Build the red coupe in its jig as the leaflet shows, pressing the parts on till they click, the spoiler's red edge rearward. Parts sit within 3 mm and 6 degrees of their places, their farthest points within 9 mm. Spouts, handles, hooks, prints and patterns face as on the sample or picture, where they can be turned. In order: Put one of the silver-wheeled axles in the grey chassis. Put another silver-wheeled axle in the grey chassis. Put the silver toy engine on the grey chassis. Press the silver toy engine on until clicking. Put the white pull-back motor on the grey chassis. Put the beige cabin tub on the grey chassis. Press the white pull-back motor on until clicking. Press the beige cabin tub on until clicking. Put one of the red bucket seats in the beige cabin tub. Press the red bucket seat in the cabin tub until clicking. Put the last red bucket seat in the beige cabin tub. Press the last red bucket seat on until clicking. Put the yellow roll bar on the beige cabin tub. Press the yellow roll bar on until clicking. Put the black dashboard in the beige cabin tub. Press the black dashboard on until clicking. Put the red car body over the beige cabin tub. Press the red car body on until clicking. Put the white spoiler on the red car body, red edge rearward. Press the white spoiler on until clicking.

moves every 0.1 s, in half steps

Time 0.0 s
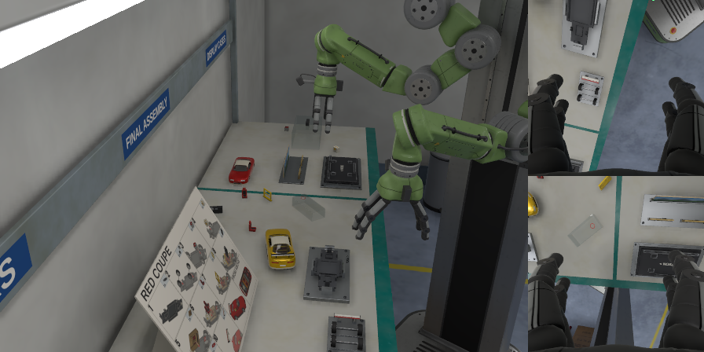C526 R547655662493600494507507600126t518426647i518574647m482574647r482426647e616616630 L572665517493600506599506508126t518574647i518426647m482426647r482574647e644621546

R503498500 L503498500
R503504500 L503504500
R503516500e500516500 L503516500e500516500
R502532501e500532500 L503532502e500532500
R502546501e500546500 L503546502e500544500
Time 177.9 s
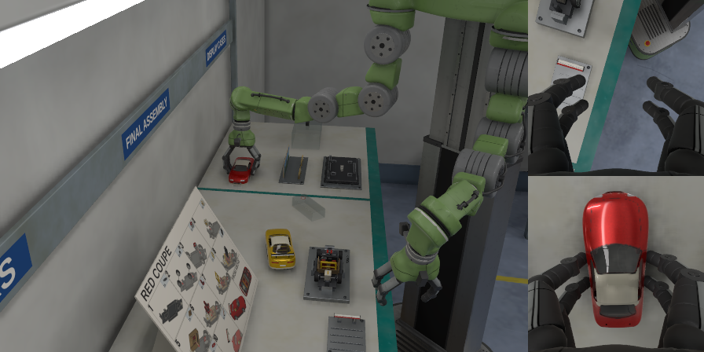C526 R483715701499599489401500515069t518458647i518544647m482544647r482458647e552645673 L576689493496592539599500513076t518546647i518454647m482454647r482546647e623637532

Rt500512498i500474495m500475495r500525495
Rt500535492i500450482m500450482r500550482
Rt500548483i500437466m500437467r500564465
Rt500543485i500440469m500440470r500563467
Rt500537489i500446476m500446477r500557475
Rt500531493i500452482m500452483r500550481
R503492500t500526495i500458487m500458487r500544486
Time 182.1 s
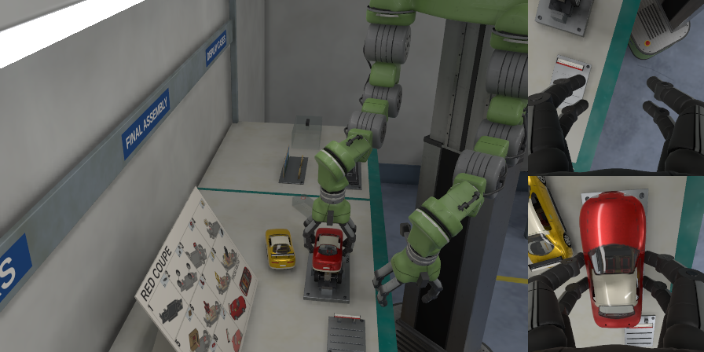C526 R544698550501599512599501484066t518458646i518539646m482539646r482459646e574643613 L577689493495592539599500512076t518546647i518454647m482454647r482546647e623637532

hold
hold
hold
hold
hold
hold
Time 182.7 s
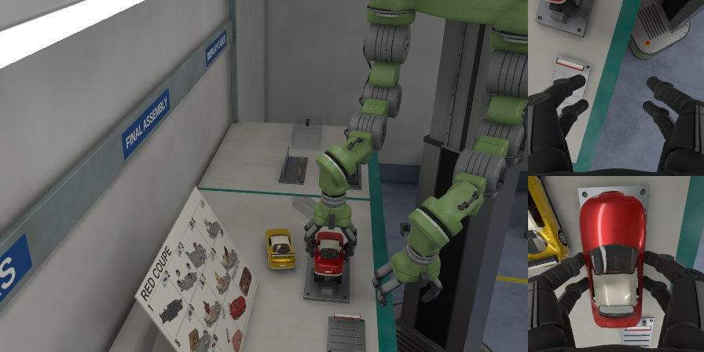C526 R544700550501599511599501485066t518458646i518539646m482539646r482459646e574644614 L577689493495592539599500513076t518546647i518454647m482454647r482546647e623637532

R499498504
hold
R499498504
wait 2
R500508503
R499520504
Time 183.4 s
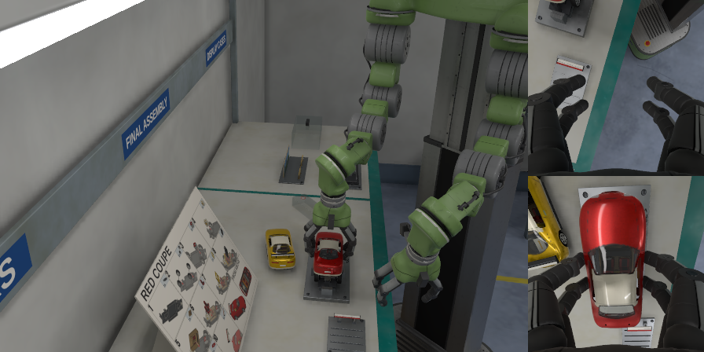C526 R544700550501599511599501485066t518458646i518539646m482539646r482459646e574645614 L577689493495592539599500513076t518546647i518454647m482454647r482546647e623637532

R499528504
R499526504498500499500
R500524503
R500520503
R500512503
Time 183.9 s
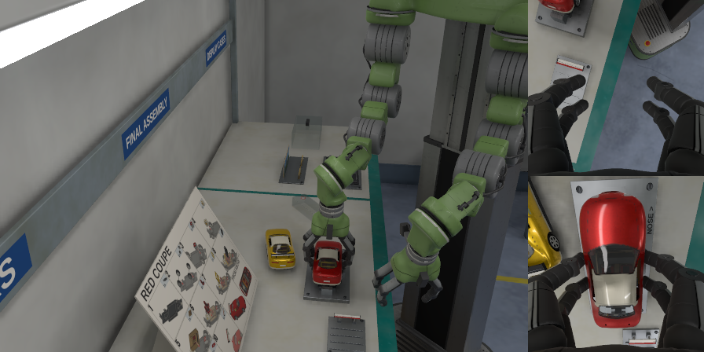C526 R544708550502599511599500485066t518458646i518539646m482539646r482459646e574648614 L576689493495592539599500513076t518546647i518454647m482454647r482546647e623637532

hold
hold
R502498501
R502494501
R503494500500500500500
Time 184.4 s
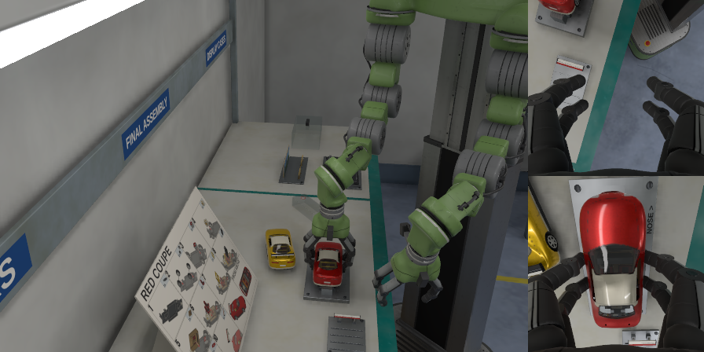C526 R544708550502599511599500485066t518458646i518539646m482539646r482459646e574648614 L577689493495592539599500513076t518546647i518454647m482454647r482546647e623637532

R503496500
R504502501
R503504502
R502502501
hold
